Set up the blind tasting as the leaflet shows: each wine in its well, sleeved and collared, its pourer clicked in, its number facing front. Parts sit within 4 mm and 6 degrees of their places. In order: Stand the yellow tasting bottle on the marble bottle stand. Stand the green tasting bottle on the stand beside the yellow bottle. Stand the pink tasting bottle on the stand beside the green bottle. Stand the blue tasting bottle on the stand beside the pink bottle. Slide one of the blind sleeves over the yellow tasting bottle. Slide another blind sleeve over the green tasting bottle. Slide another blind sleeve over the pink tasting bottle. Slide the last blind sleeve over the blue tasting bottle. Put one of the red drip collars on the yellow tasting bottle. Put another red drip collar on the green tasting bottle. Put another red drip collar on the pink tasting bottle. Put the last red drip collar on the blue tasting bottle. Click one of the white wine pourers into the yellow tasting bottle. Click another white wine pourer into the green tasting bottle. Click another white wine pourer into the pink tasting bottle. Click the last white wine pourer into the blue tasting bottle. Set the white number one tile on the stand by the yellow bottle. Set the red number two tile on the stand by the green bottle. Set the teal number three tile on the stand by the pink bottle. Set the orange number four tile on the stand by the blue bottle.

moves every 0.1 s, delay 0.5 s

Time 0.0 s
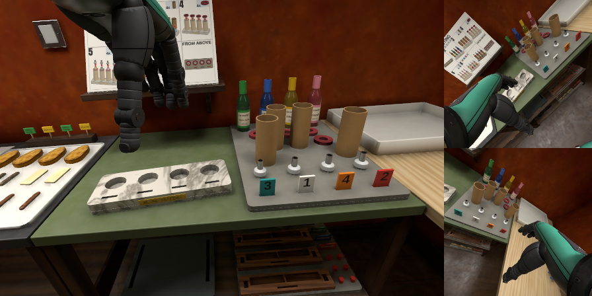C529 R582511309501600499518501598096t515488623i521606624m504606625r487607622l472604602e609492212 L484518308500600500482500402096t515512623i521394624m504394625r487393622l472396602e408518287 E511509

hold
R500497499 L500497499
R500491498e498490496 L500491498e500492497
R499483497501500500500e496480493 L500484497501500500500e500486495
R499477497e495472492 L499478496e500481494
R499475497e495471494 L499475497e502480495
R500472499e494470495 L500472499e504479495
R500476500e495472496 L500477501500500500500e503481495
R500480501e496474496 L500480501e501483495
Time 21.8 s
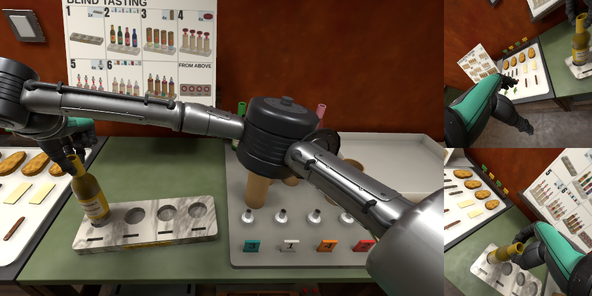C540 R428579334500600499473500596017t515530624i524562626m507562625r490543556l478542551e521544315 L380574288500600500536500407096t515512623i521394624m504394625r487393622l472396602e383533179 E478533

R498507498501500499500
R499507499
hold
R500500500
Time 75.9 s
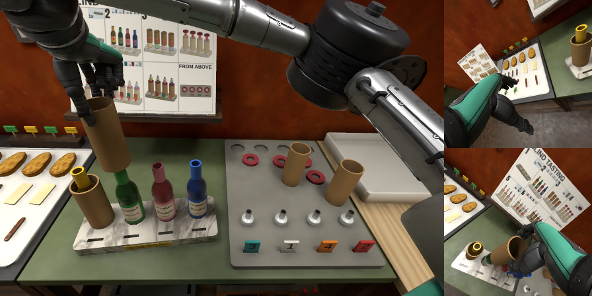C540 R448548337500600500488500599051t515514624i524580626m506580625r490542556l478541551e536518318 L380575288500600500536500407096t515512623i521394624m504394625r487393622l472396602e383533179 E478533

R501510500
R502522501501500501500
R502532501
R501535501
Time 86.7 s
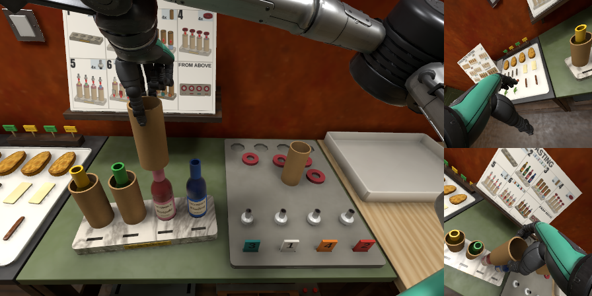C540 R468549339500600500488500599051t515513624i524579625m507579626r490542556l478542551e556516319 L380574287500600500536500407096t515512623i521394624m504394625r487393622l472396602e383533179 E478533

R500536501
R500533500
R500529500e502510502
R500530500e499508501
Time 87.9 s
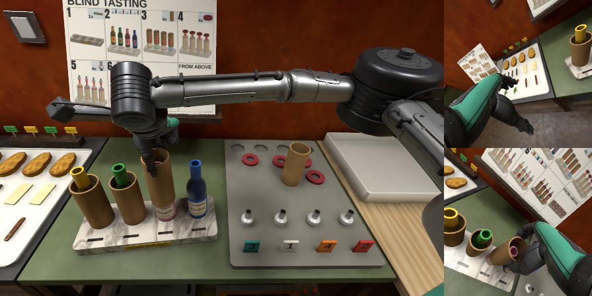C539 R468582340502600500487500599051t515513624i524579625m507579626r490542556l478542551e556530322 L380575288500600500536500407096t515512623i521394624m504394625r487393622l472396602e383533179 E478533

R501503499
hold
hold
Rt501511499i500495500m499494499
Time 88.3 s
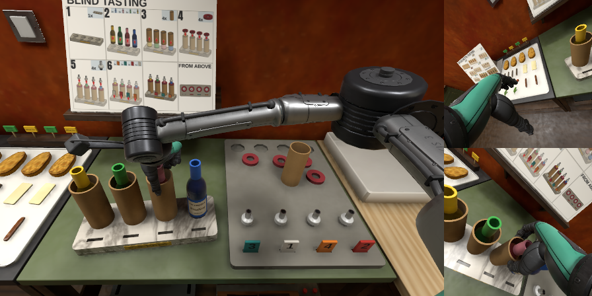C539 R468595340502600501487500599051t515513624i524579625m507579626r490542556l478542551e556536322 L380575288500600500536500407096t515512623i521394624m504394625r487393622l472396602e383533179 E478533

R500501500t500501500i500501500m500500501
Rt500499500m500501500
R501499500t500499500i500502500m501502500
R501489500t500498500i500502500m500502499
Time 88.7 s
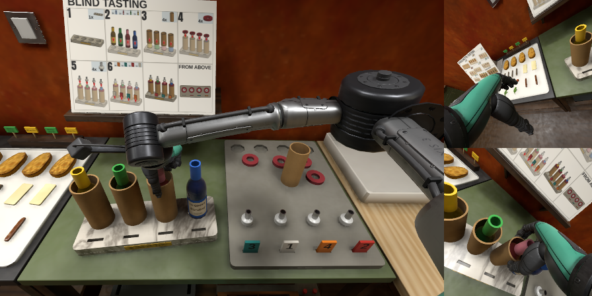C539 R468596340501600501487499599051t515513624i524578625m507579625r490542556l478542551e556537323 L380575288500600500536500407096t515512623i521394624m504394625r487393622l472396602e383533179 E478533

R500478500t500498500i500503500m500503500
R501473500t500493500i500508500m500508500r500500503l500500502
R504473501t500492500i500510500m500509500r500499504l500499503
R513472505r500497504l501498506e513485498
R524471509t500497500r500499505
R536473514l500500503
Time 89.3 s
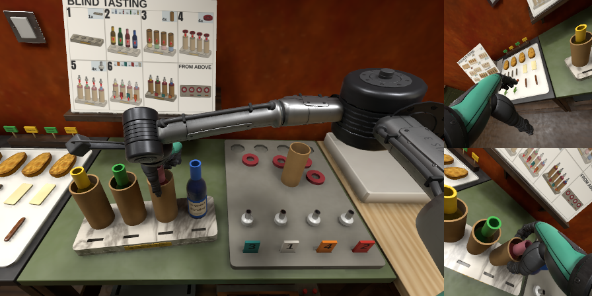C539 R468593340502600501487500599056t515510624i524581625m507582625r490542556l478542551e556536322 L380575288500600500536500407096t515512623i521394624m504394625r487393622l472396602e383533179 E478533

R544477517r500500504l500500502
R549485518r500500502l500500502
R551493519500500501500r500500502l500499502e549501482
R551499520
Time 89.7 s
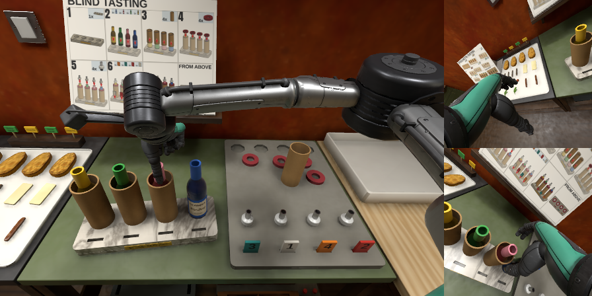C539 R472581342502600501488499599073t515503624i524591625m506591625r490540560l479540555e559531322 L380575288500600500536500407096t515512623i521394624m504394625r487393622l472396602e383533179 E478533

R551501520r500500501
R551502520
R552502520
R552502520
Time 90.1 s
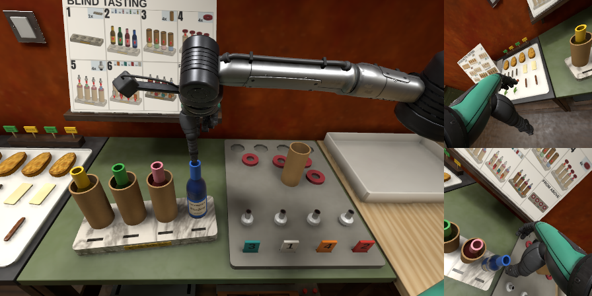C539 R490573349501600501487500599074t515502624i524591625m506591625r490540565l479540558e577529318 L380574288500600500536500407096t515512623i521394624m504394625r487393622l472396602e383533179 E478533

R551502520
R551503521
R551504521500500501500
R550509520
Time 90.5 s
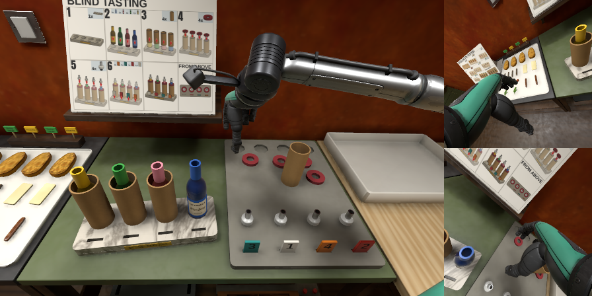C539 R512574357501600500487500599074t515502624i524591625m506591625r490540566l478539559e596532308 L380575288500600500536500407096t515512623i521394624m504394625r487393622l472396602e383533179 E478533

R548515519
R545522518
R540527516
R529526511
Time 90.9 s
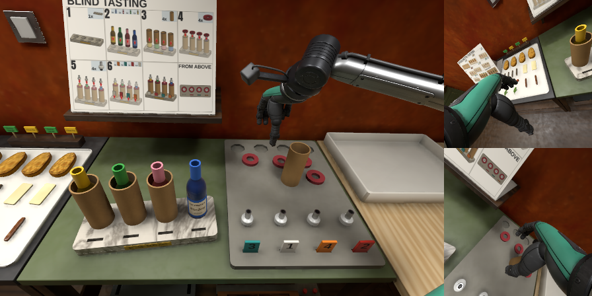C539 R534575366500600500487500599074t515502624i524591625m506591625r490540566l478539559e608535297 L380575288500600500536500407096t515512623i521394624m504394625r487393622l472396602e383533179 E478533

R517521506
R507512503
R502505501
R500501500
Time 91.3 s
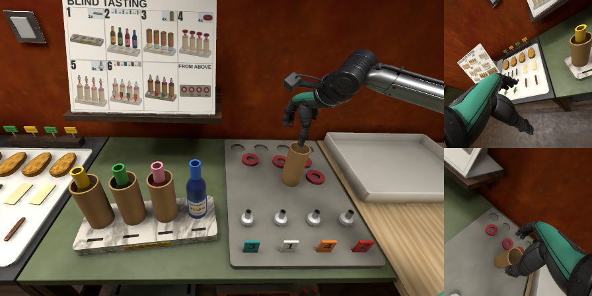C539 R554583374500600499487501599074t515502624i524591625m506591625r490540566l478539559e615537287 L380575288500600500536500407096t515512623i521394624m504394625r487393622l472396602e383533179 E478533

hold
hold
R500509498
R500518497
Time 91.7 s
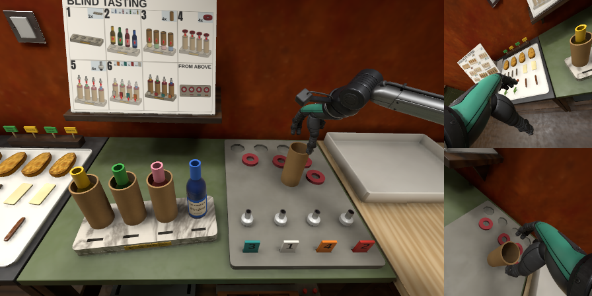C539 R561590377500600499487501599074t515502624i524592625m506591625r490540566l478539559e617538285 L380575288500600500536500407096t515512623i521394624m504394625r487393622l472396602e383533179 E478533

R500522498500501500500
R500520499
R500512500
hold
hold
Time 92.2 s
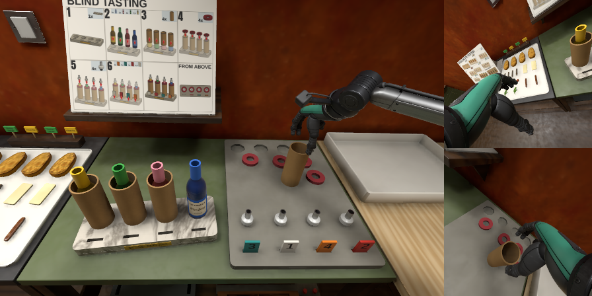C539 R561592377500600499487501599074t515502624i524592625m506591625r490540566l478539559e617538285 L380575288500600500536500407096t515512623i521394624m504394625r487393622l472396602e383533179 E478533

hold
Rt500505500i500494500m500494500
R500499500t500511500i500489500m500489500
Rt500511500i500488500m500488500
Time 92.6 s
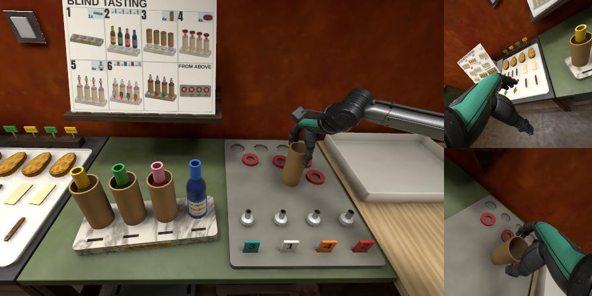C540 R561600376500600499488501599074t515502624i524592625m506591625r490540566l478539559e617539285 L380575288500600500536500407096t515512623i521394624m504394625r487393622l472396602e383533179 E478533

Rt500511500i500494500m500495500
Rt500503500i500495500m500495500
R500498500i499498500m500498500
R497492498t501510499i499494499m500493498r500500498l501500498
R493484496t501519498i499492499m500491498r500500497
R484472492t501520497i499491499l501501497
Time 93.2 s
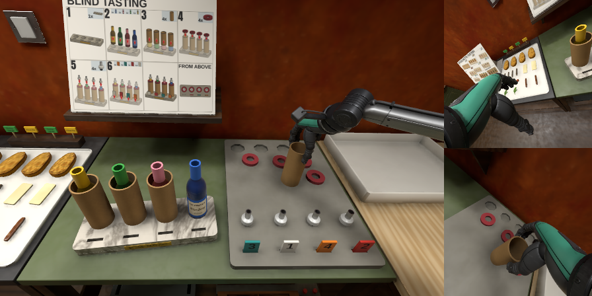C539 R561600376500600499488501599056t515511625i524582625m506582625r490540566l478539559e617539285 L380575288500600500536500407096t515512623i521394624m504394625r487393622l472396602e383533179 E478533

R474463488t501522497i499490499m500489498r500500497
R468459485i499489499r500500497l501500498
R466458484l500500498
R465458484r500500497l500500498
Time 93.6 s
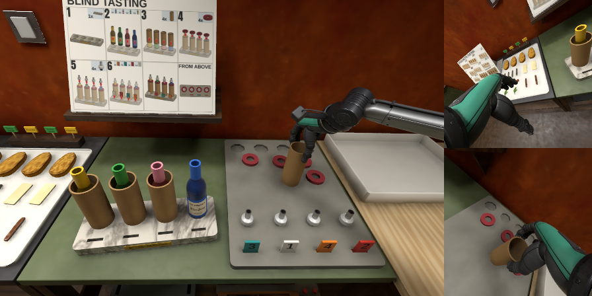C540 R560599376500600499488501599053t515511625i524579625m506580626r490540565l478539559e617538285 L380575288500600500536500407096t515512623i521394624m504394625r487393622l472396602e383533179 E478533

R463459483499499500500
R462460483r500501497l500501498
R461461482
R460463482e476486526
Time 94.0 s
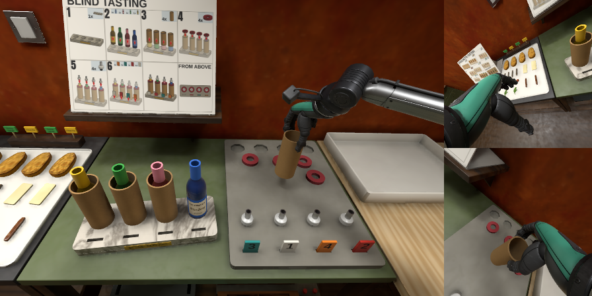C539 R551584371500600500488500599051t515513625i524579625m507579625r490540562l479540556e616537287 L380575288500600500536500407096t515512623i521394624m504394625r487393622l472396602e383533179 E478533

R459464481r499501498l500501498e474483525
R458466481e471482525
R457468480
R455472479r500502499
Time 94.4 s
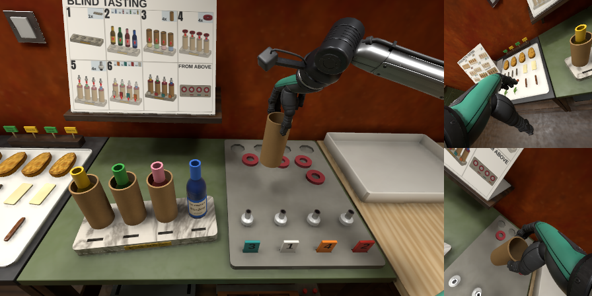C539 R535567364500600500488500599051t515513625i524579625m507579625r490540559l479540554e610535294 L380575288500600500536500407096t515512623i521394624m504394625r487393622l472396602e383533179 E478533

R453478478
R452491478e461486518
R454505479e463491515
R467515484e474498510
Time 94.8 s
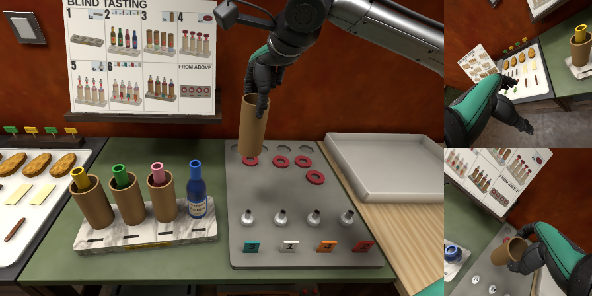C539 R518552356500600500488500599051t515513625i524579625m507579625r490542556l478541551e599529305 L380575288500600500536500407096t515512623i521394624m504394625r487393622l472396602e383533179 E478533

R481518491e486503506
R493512496
R498505499
hold
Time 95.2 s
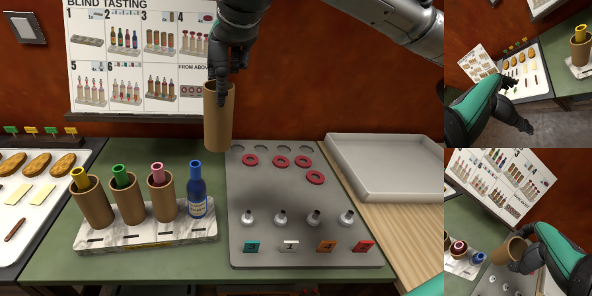C539 R498543347500600500488500599051t515513625i524579625m507579625r490543555l478542551e583522314 L380575288500600500536500407096t515512623i521394624m504394625r487393622l472396602e383533179 E478533

hold
hold
R501510500
R502522500
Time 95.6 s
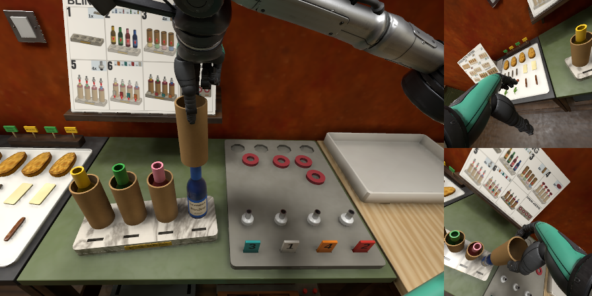C539 R488549342500600500488500599051t515513625i524579625m507579625r490543555l478542551e575522317 L380575288500600500536500407096t515512623i521394624m504394625r487393622l472396602e383533179 E478533

R502532500
R501535500
R500533500
R500528500e504510500
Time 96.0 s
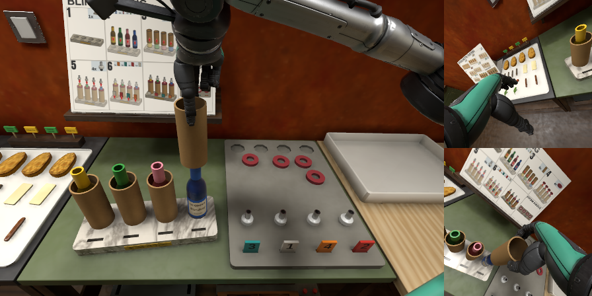C539 R488549342500600500488500599051t515513625i524579625m507579625r490543555l478542551e575522317 L380575288500600500536500407096t515512623i521394624m504394625r487393622l472396602e383533179 E478533

R500530500e502509500
R500534500e503511500
R501540500e502515500
R501544500e502517500
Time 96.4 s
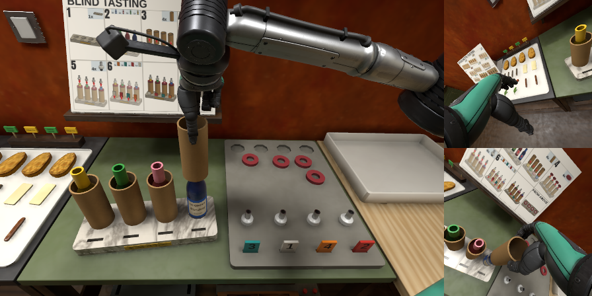C539 R489562342500600500488500599051t515513625i524579625m507579625r490543555l478542551e577528318 L380575288500600500536500407096t515512623i521394624m504394625r487393622l472396602e383533179 E478533

R500541500e500516500
R500533500e500513500
R500523499
R500516499
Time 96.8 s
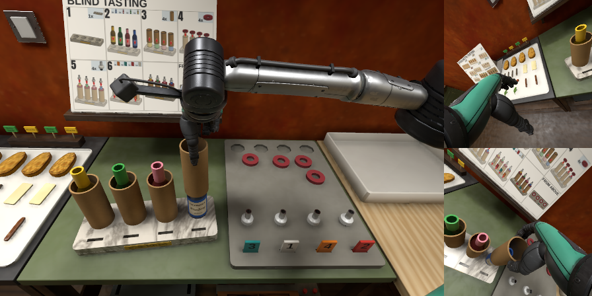C539 R488575343500600500487500599051t515513625i524579625m507579625r490543555l478542551e578532318 L380575288500600500536500407096t515512623i521394624m504394625r487393622l472396602e383533179 E478533

R500507500
hold
R501501500499500500500
R500501500
